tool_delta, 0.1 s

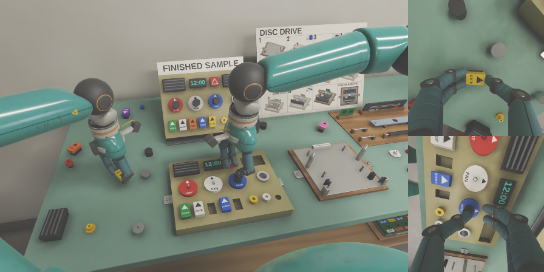R 85 449 385, 1 100 -1, -45 1 89, 19, tips 0 -16 142, 12 20 147, -12 20 147. L -211 490 397, 0 100 0, 70 0 -71, 29, tips 0 22 145, 12 -24 146, -12 -24 146. Base. Camera 1319, 1 67 74, 100 -1 0

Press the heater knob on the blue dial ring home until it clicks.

R500501515499500500510t500490506i500500500m500500500 L501499500500500500485t500490497i500507498m500506499 B500500500
